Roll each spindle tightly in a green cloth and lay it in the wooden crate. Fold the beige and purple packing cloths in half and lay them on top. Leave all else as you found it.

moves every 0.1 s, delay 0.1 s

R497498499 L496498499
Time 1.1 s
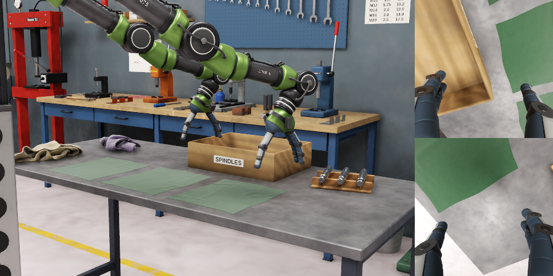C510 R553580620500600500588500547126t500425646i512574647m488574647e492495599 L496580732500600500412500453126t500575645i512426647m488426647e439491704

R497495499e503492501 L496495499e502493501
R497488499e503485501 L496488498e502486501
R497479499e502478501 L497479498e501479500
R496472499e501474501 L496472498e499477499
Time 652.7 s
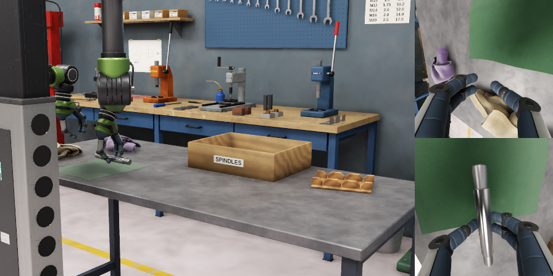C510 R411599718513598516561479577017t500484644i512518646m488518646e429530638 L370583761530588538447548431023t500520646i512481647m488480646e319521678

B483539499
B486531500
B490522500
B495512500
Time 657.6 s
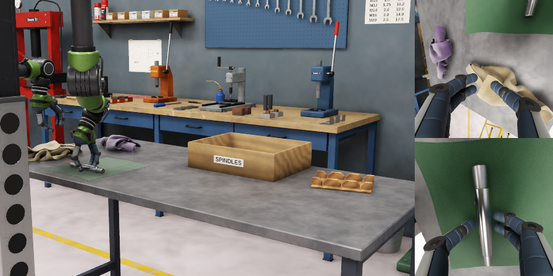C510 R389609724502600502561497579030t500476645i512524646m488524647e406524656 L349577767530588538446548431023t500520646i512481647m488480646e298515684

hold
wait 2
R500497499
R500493499501500499500
R500488499503500498500
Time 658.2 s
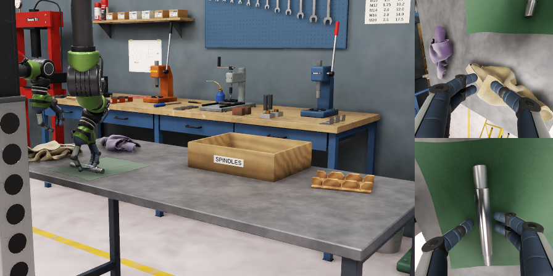C510 R389609724502600502561497579033t500474645i512525646m488525647e406525655 L349577767530588538446548431023t500520646i512481647m488480646e298515684

R499484499505500496500
R499483499507500495500
R499484499507500495500
R500487499506500496500
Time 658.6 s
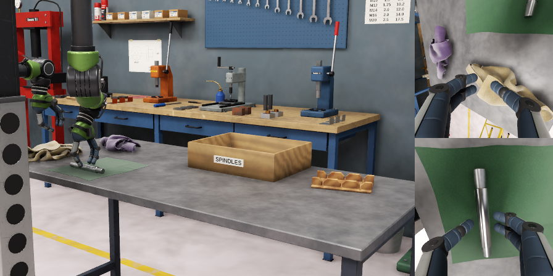C510 R389604724505600506561492579033t500474645i512525646m488525647e407525652 L349577767530588538446548431023t500520646i512481647m488480646e298515684

R500491499504500497500
R500495499
R500498499501500499500
hold
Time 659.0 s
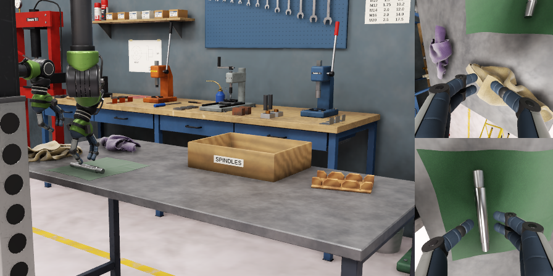C510 R389601724509599512561485578033t500474645i512525646m488525647e407524648 L349577767530588538446548431023t500520646i512481647m488480646e298515684

hold
R500499498 L501502496499500501500t500504500i500496500m500496500
R501499495 L503505492498500502500t500506500i500494500m500495500
R503499491 L505509486497500503500i500495500m500495500
R505500488 L507513481496500503500
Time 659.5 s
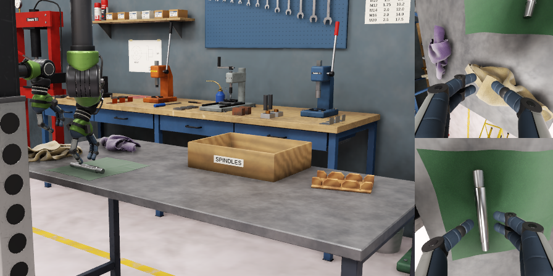C510 R389601723509599512561485578033t500474645i512525646m488525647e407524647 L349578766529588537446547430028t500523646i512478647m488478646e297515684

R507500486 L508516476495500504500
R507499484 L509519473494500505500
R508498483 L510520471493500505500
R508499482 L510520471493499505500
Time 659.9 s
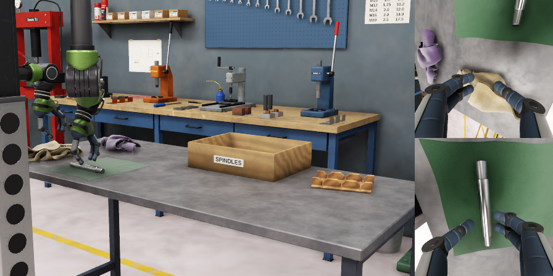C510 R391601719509599512561485578033t500474645i512525646m488525647e408524643 L352583759525591533444541428034t500526646i512475647m488475646e292515688

R508499483 L511520471493499505500
R507499483 L511520471493500505500
R507499483 L510520471492500505500
R508500481 L509519470492500505500
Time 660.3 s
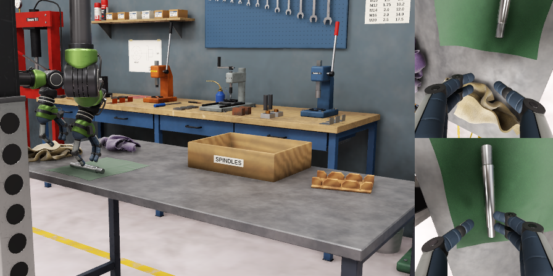C510 R393600714509599512561485578033t500474645i512525646m488525647e408523637 L355589750519595526443533425034t500526646i512475647m488475646e289516695

R508501478 L509518470493500505500
R508503475499500501500 L508518468493501505500
R508503474 L507517468493501505500
R509504474498500501500 L507517468493501505500
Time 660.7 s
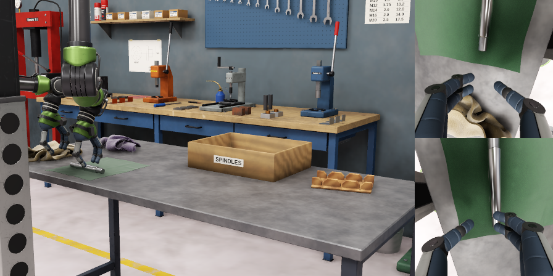C510 R396600708509599512561485578033t500474645i512525646m488525647e408522631 L358595741514597520441524423034t500526646i512475647m488475646e288518702

R508505476498500501500 L507516471493501505500
R507506479497500502500 L506516475493501504500
R505509486496500503500 L504515483493501504500
R503510492496500503500 L502514491494500504500
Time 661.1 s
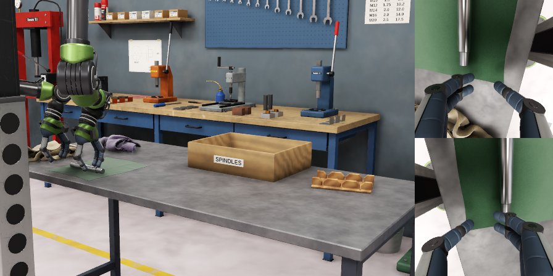C510 R399602699507599510561488578033t500474645i512525646m488525647e407521625 L360601730508599511439514422034t500526646i512475647m488475646e289519708

R501508498497500503500
R500505500 L501505499
R500502500
L500500500499500500500
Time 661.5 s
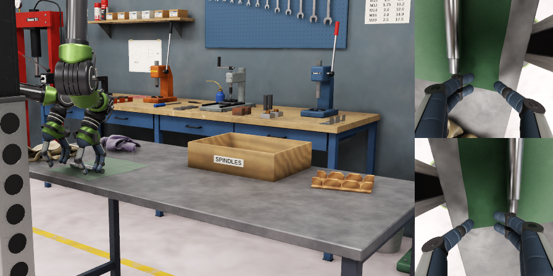C510 R399605698504600506561493579033t500474645i512525646m488525647e406521626 L361605728505600506439508421034t500526646i512475647m488475646e292520709

hold
hold
hold
R500503500498500501500 L500504500499500502500
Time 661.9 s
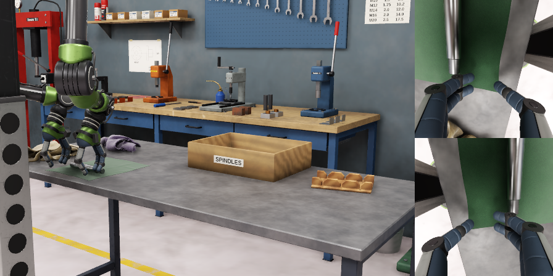C510 R399605697504600506561493579033t500474645i512525646m488525647e406521626 L361605728505600505439507421034t500526646i512475647m488475646e293520709

R500506500496500502500 L500507500497500503500
R500509500 L500509500
R500509500 L500509500
R500508500 L500508500
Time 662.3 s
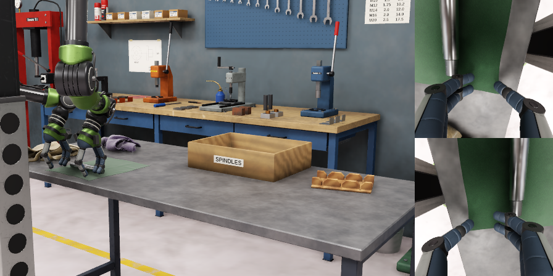C510 R399607697502600503561496579033t500474645i512525646m488525647e406522628 L361607728502600503439503421034t500526646i512475647m488475646e295521710

R500506500 L500506499
R500504499 L499504499
hold
R500502499t500500501 L500502500
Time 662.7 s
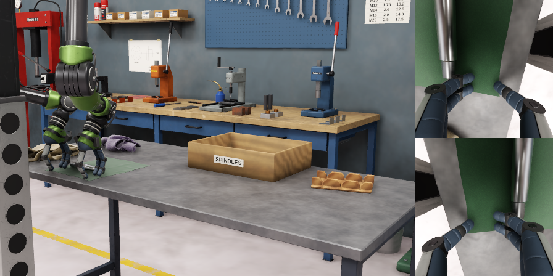C510 R399609697502600502561497579033t500474645i512525646m488525647e406522630 L361609728502600502438503421033t500526645i512475647m488475646e296521710

hold
R500502500
Rt500499501
R500502500
hold
Rt500504500i500496500m500495500 Lt500496500i500505500m500505500
R501502501 L501501501
